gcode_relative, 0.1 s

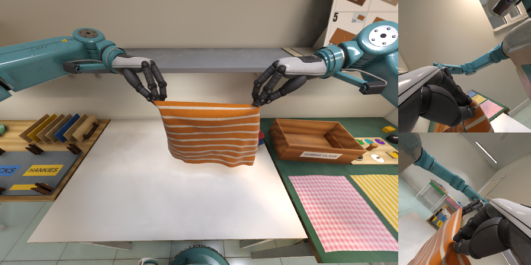R 449 -153 1152, -3 53 -85, -4 85 53, 0, tips 13 41 125, 22 51 126, 4 47 123. L 454 107 1150, -42 -45 -79, 13 83 -54, 0, tips 15 -43 124, 22 -51 126, 5 -48 125. Base. Head 0 46. Camera 159 0 1337, 70 0 -72, 0 -100 0

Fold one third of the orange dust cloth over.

T1 G91 G1 X-0.5 Y-0.2 Z0.4 A0.0 B0.0 C0.0 S0.5
T2 G91 G1 X0.0 Y0.0 Z0.0 A0.0 B0.0 C0.0 S0.1
